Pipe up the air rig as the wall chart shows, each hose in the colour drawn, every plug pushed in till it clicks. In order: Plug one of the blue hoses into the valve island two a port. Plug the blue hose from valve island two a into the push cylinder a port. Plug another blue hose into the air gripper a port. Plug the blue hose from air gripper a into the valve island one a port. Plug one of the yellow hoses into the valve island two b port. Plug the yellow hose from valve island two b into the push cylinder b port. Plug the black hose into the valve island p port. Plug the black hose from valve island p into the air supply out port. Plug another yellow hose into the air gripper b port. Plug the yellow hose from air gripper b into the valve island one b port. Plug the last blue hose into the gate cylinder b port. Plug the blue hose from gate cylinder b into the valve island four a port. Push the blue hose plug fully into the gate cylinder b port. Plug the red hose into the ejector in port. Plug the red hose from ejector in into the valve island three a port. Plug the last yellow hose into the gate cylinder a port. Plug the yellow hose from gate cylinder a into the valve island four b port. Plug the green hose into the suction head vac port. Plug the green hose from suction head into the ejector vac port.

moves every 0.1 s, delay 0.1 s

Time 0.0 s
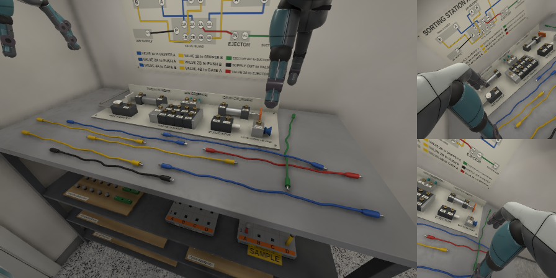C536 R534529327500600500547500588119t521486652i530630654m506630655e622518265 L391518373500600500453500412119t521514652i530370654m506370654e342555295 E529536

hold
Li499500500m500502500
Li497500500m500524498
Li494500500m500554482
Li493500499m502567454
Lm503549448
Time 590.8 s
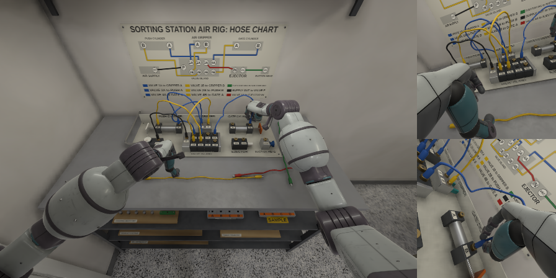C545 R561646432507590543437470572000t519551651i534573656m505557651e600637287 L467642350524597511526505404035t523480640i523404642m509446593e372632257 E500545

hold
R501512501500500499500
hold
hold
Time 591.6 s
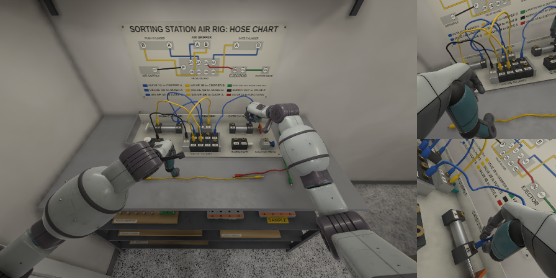C545 R561647431508588547437468571000t520551651i534573656m507558652e600638284 L467642350524597512526505404031t523478637i524406639m509446593e372632256 E500545

R501502501t501481502i500510499m501519502 Lt500491499i501510499
Rt501481502i500510499m501521501 Lt500494500i500505500
Rt500493501i500504500m501514500 Li500505500
Rt500499500i499500500m501511500 Lt501500500i501504500
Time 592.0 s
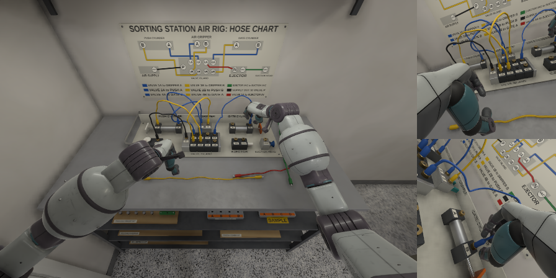C545 R561647431509588546437469571027t521534653i534582654m509580654e600638284 L466641350523596512526505404015t524467634i526417635m509446593e371632256 E500545

Rt500502500m500500501 Lt501500500
R500500499500499500500t500502500i500499500m500495501 Lt500498500i500502500
R499492499500494500500m500494500e504495503 Lt500500499
R498483498499489500500m500496500 Lt500498499i500503499m500500499
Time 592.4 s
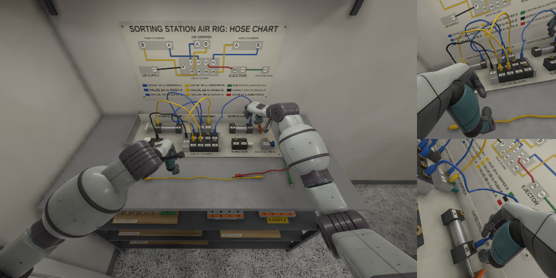C545 R561646431508588546437469571031t521533653i533583654m509587655e600638284 L467642350523596512526505404012t524466634i526421635m509446593e371632256 E500545

R495477495499485501500 Lt500499500i500500499m499500500
R492479491499482501500 Li500501500m499500500
R489483487499480501500 Lt500498500i500498500m500500501
R488485484499479501500
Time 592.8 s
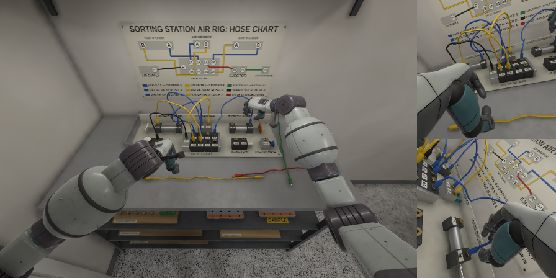C545 R559638430499588547424469557029t521533653i534583654m509583655e605632287 L466642350523597512526505404010t524465633i526422635m508446593e371632256 E500545

R487489477499480501500 Li500499500
R488491469499483501500
R491494456499490501500
R496495447499496500500 L503500500
